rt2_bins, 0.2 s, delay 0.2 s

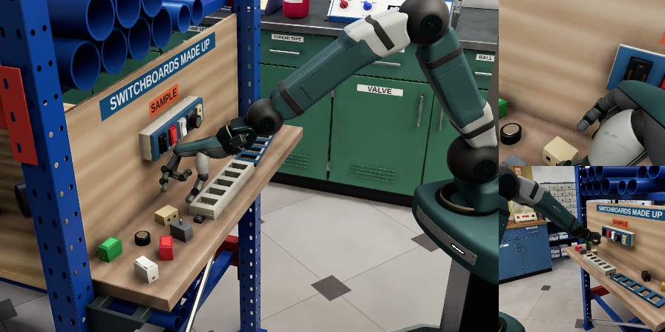R 686 -137 924, 49 24 -84, 70 -69 20, 27, tips 15 17 125, 15 76 126, 6 44 75. Base. Camera 910 936 1551, -30 -83 -47, -94 34 -1

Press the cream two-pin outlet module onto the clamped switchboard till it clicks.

0 127 127 126 150 124 113 181 128 128 128 128 128 128 128 128 128 128 128 128
